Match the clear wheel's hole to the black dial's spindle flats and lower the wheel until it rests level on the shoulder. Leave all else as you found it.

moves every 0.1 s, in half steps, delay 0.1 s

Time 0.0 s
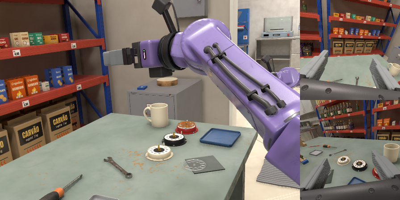C514 R577560508401507488488497599094e714567510 L490516408431510571572505569094e557543297

hold
R487502492503496498500
R469506481507490493500
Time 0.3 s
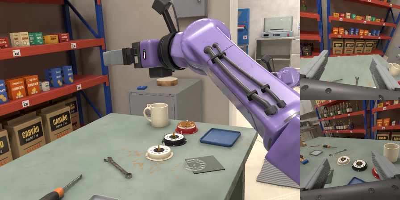C514 R577560508401507488488497599094e714567510 L490516408431510571572505569094e557543297

R441512463513480488500
R420518447519472482500
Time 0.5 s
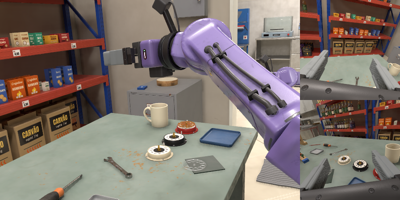C514 R573561506402510484484494598094e711563515 L490516408431510571572505569094e557543297

R408522433522466479500
R406526427525466477500
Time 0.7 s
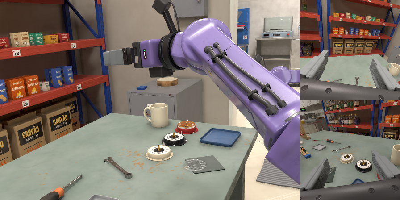C514 R564563499405518474472489595094e702552522 L490516408431510571572505569094e557543297

R411530421525464477500
R416532418525464477500
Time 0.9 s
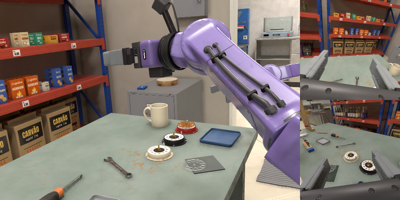C514 R559564495408525469465485592094e691541526 L490516408431510571572505569094e557543297

R424534415524462478500
R431536414524462478500
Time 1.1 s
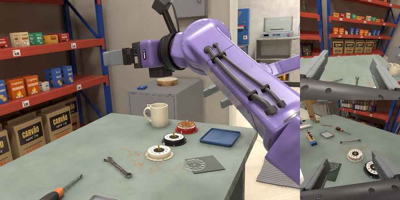C514 R552567489414533462455482587094e680535529 L490516408431510571572505569094e557543297

R439538416524462478500
R448540417525462477500
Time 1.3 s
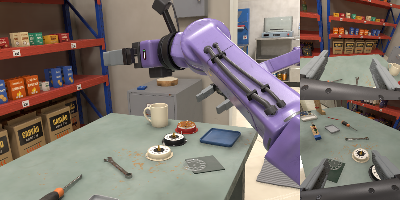C514 R547570482420540455445480581094e670532529 L490516408431510571572505569094e557543297

R454540422525464477500
R460542428525464477500e388472477
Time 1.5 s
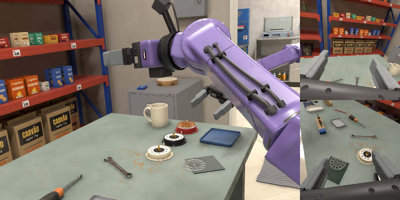C514 R543573476428549451435478573094e661529528 L490516408431510571572505569094e557543297

R465546431525464477500e394476473
R470548438524462478500e398480468
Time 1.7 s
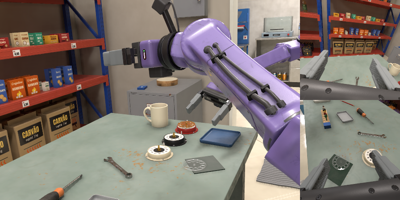C514 R539578469438558447425478563094e652527527 L490516408431510571572505569094e557543297

R475548442524462478500e403486464
R480548448524464478500
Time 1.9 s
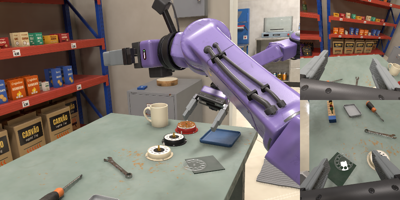C514 R538581466446563445419479555094e644526524 L490516408431510571572505569094e557543297

R483548453525464477500
R485550459525464477500
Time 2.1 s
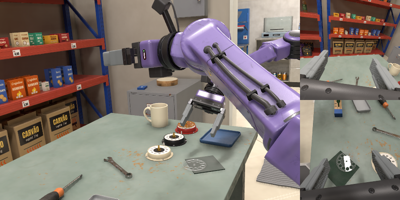C514 R536585462455570445413481546094e637525521 L490516408431510571572505569094e557543297

R489550464525464477500
R489550468525464477500
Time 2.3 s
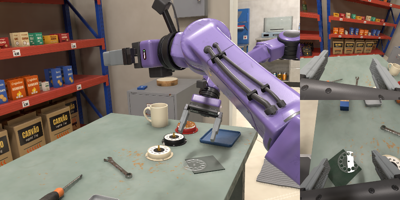C514 R535589459466577446408484535094e630525517 L490516408431510571572505569094e557543297

R493550473525464477500
R493548480526464478500
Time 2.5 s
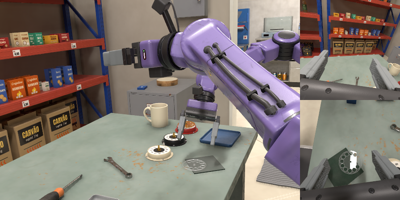C514 R534594456479583449403489522094e624525512 L490516408431510571572505569094e557543297

R497544485523466481500
R496538491522468482500
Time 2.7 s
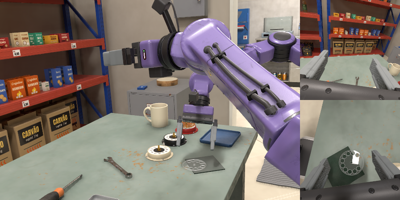C514 R534597455486587452401492515094e618526508 L490516408431510571572505569094e557543297

R498530494517474483500
R498524497513480488500
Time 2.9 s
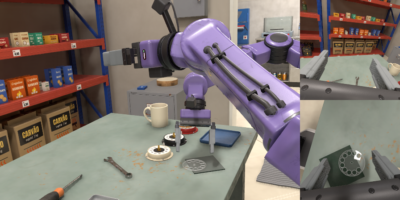C514 R534600454496590457400497505094e614527503 L490516408431510571572505569094e557543297

R499516498509486491500
hold
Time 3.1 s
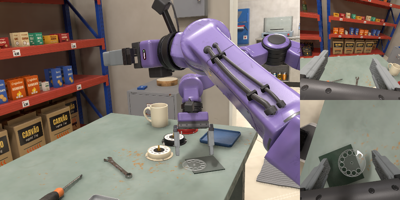C514 R533601454499591458400500501094e611528501 L490516408431510571572505569094e557543297

hold
hold
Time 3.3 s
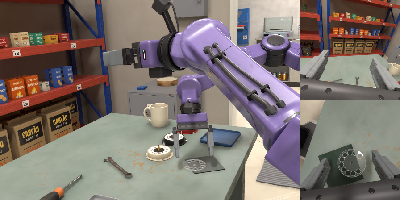C514 R533601454500591459400500500094e611528500 L490516408431510571572505569094e557543297

hold
R500512500500500500488
R500524500
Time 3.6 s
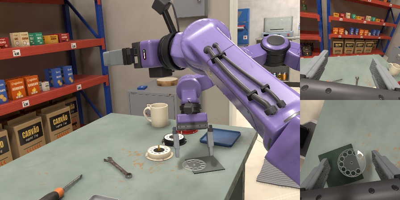C514 R533602454500591459400500500083e611528500 L490516408431510571572505569094e557543297

R502534499
R502534499
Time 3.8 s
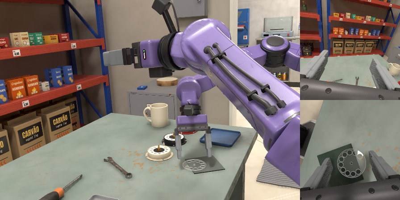C514 R533604454500591459400500500082e610529500 L490516408431510571572505569094e557543297

R502528499
R500522500
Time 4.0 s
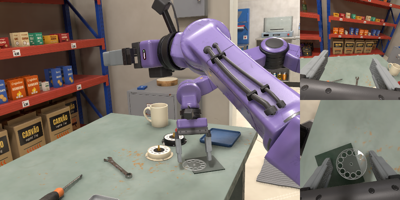C514 R533607454500591459400500500082e610531500 L490516408431510571572505569094e557543297

R500514500
hold
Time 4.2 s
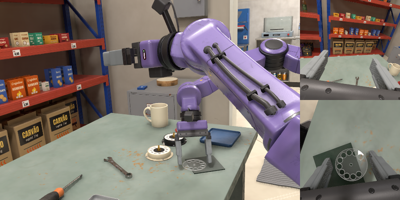C514 R533608454500591459400500500082e610531500 L490516408431510571572505569094e557543297

R500504500
hold
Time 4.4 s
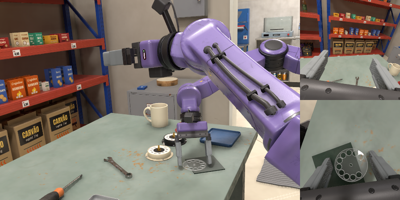C514 R533609454500591459400500500082e610532500 L490516408431510571572505569094e557543297

R500500500500500500460
R500500500500500500460
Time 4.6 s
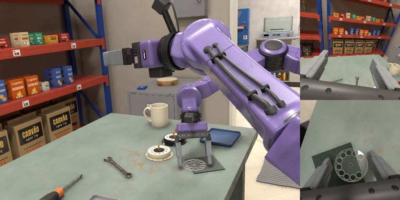C514 R533609454500591459400500500082e609532500 L490516408431510571572505569094e557543297

R500500500500500500460
R500500500500500500490
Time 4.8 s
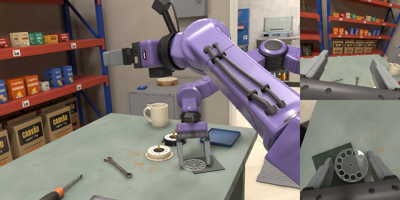C514 R533609454500591459400500500074e609532500 L490516408431510571572505569094e557543297

R500500500500500500490
R501500502500500500490
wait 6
R500492500498506501500
R498482501498512501500
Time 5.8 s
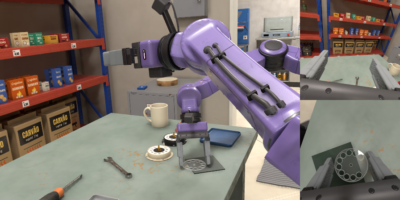C514 R533609454500591459400500500074e610532500 L490516408431510571572505569094e557543297

R496472508500520500500
R493464515500528500500
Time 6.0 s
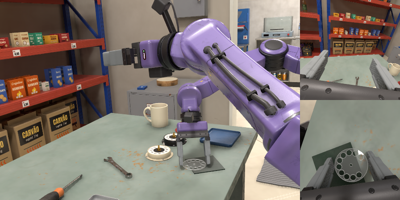C514 R533607454498591459400500505074e611531501 L490516408431510571572505569094e557543297

R490460524500536500500e524464512
R489458533500544500500
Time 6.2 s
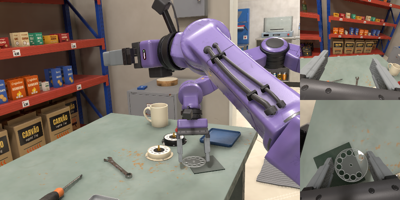C514 R533604456494591459401500514074e612528502 L490516408431510571572505569094e557543297

R486462542500548500500
R484464546500550500500
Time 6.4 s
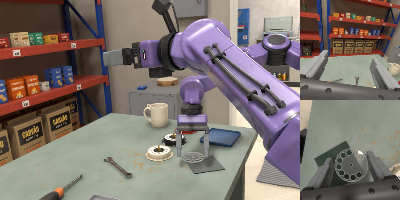C514 R532601458490591460403500523074e614525503 L490516408431510571572505569094e557543297

R485470551500550500500
R484474553500552500500
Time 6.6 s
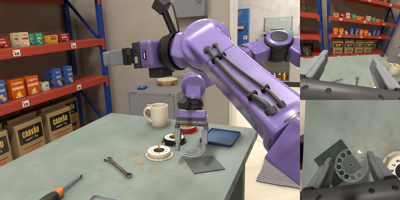C514 R531599462485591461407500536074e617523505 L490516408431510571572505569094e557543297

R484476556500552500500
R482480557500552500500
